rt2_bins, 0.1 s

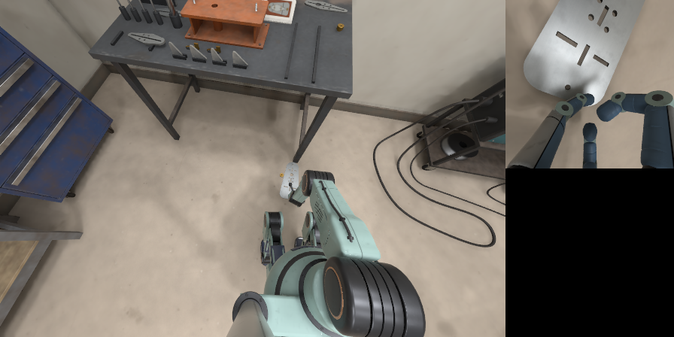R 356 -74 38, 27 -18 -95, -17 -98 13, 10, tips 0 0 147, 17 9 108, -16 10 108. Base. Camera 80 211 1242, 37 2 -93, 5 -100 0

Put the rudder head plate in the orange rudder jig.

0 128 128 128 128 128 128 238 128 128 128 128 128 128 128 128 128 121 136 128
